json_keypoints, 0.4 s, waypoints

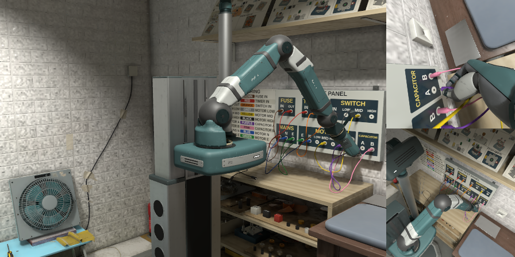R 257 650 159, -16 94 -30, 58 -16 -80, 0, tips 16 36 124, 16 57 125, 6 45 63. Base. Camera 899 -829 457, -75 65 -14, 66 75 -1
{"arm": {"points": [277.2, 537.6, 195.3, 251.6, 651.9, 167.4, 263.4, 648.7, 151.0], "thumb": [16.0, 35.6, 123.8], "index": [16.2, 57.3, 124.9], "middle": [6.1, 44.7, 63.2]}, "base": [0.0, 0.0, 0.000]}

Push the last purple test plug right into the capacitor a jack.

{"arm": {"points": [286.0, 544.2, 205.4, 253.7, 654.5, 169.7, 266.8, 651.6, 154.6], "thumb": [16.2, 41.5, 121.8], "index": [17.0, 52.0, 123.0], "middle": [6.8, 44.4, 63.7]}, "base": [-0.1, 0.0, 0.000]}
